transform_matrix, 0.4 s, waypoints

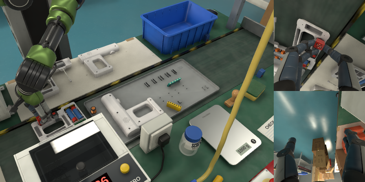R -5 -462 994, -4 -30 -95, 99 -14 0, 126, tips 0 -75 146, 12 74 147, -12 74 147. L 424 -180 795, 8 2 -100, -91 -40 -8, 12, tips 0 16 144, 12 -19 147, -12 -8 144. Base. Camera 1018 -201 1469, -55 41 -72, 57 82 4
right matrix: 0.130 0.991 -0.039 -0.005 0.943 -0.136 -0.305 -0.462 -0.307 0.003 -0.952 0.994; gripper: 0.126; thumb: 0.000 -0.075 0.146; index: 0.012 0.074 0.147; middle: -0.012 0.074 0.147
left matrix: 0.398 -0.914 0.079 0.424 -0.917 -0.398 0.016 -0.180 0.017 -0.079 -0.997 0.795; gripper: 0.012; thumb: 0.000 0.016 0.144; index: 0.012 -0.019 0.147; middle: -0.012 -0.008 0.144
base: 0.000 0.000 0.000

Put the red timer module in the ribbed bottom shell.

right matrix: 0.130 0.991 -0.039 -0.005 0.942 -0.136 -0.306 -0.462 -0.308 0.003 -0.951 0.994
left matrix: 0.401 -0.913 0.079 0.424 -0.916 -0.401 0.015 -0.180 0.018 -0.079 -0.997 0.785; gripper: 0.000; thumb: 0.000 0.009 0.142; index: 0.012 -0.005 0.143
